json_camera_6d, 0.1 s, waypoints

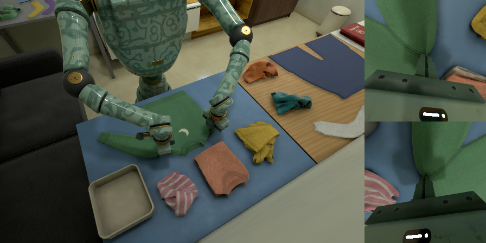R -78 131 785, -1 56 83, -22 -81 55, 4. L 142 41 853, -2 56 83, 65 64 -42, 4. Base. Camera 746, 2 -56 -83
{"right": {"position": [-0.078, 0.131, 0.785], "rotation": [-0.975, 0.176, -0.136, -0.222, -0.806, 0.548], "gripper": 0.004}, "left": {"position": [0.142, 0.041, 0.853], "rotation": [0.763, -0.524, 0.380, 0.646, 0.639, -0.417], "gripper": 0.004}, "base": [0.000, 0.000, 0.000]}

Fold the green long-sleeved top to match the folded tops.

{"right": {"position": [-0.077, 0.115, 0.760], "rotation": [-0.978, 0.162, -0.132, -0.208, -0.806, 0.554], "gripper": 0.001}, "left": {"position": [0.142, 0.030, 0.836], "rotation": [0.750, -0.537, 0.387, 0.662, 0.628, -0.409], "gripper": 0.001}, "base": [0.000, -0.001, -0.001]}
